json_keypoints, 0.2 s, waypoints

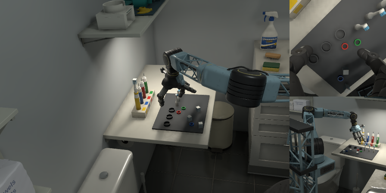R 772 162 950, 20 -15 -97, -43 -90 5, 97, tips 0 -67 176, 30 125 157, 0 54 178, -30 125 157. Base. Camera 35 1268 1800, 55 -65 -52, -81 -58 -12
{"arm": {"points": [747.7, 180.2, 1065.9, 797.1, 214.5, 946.7, 746.6, 108.9, 953.0], "thumb": [0.0, -66.5, 176.1], "index": [30.3, 124.6, 156.9], "middle": [0.0, 54.0, 178.0], "ring": [-30.3, 124.8, 156.9]}, "base": [0.0, 0.0, 0.000]}

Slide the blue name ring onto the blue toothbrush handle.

{"arm": {"points": [722.9, 187.9, 1055.3, 767.8, 213.7, 936.3, 725.0, 124.6, 942.0], "thumb": [0.0, -57.5, 176.1], "index": [30.3, 125.3, 157.0], "middle": [0.0, 42.0, 171.5], "ring": [-30.3, 124.1, 156.6]}, "base": [-0.1, 0.0, 0.000]}
